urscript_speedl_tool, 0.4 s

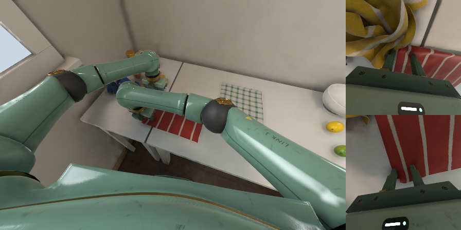R -127 508 280, 9 99 12, 92 -3 -39, 37. L -84 508 418, 5 100 -6, 93 -7 -37, 39. Base. Head 8 60. Camera 523, 0 87 50, 100 0 0

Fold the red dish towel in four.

speedl(in_tool([-0.001, 0.000, 0.002, 0.00, 0.00, 0.00]), a=5) # right
rq_move(170) # right
speedl(in_tool([-0.002, 0.004, -0.020, 0.08, -0.01, -0.01]), a=5) # left
rq_move(163) # left
set_base([0.000, 0.000, 0.000])
set_head([0.00, 0.00])
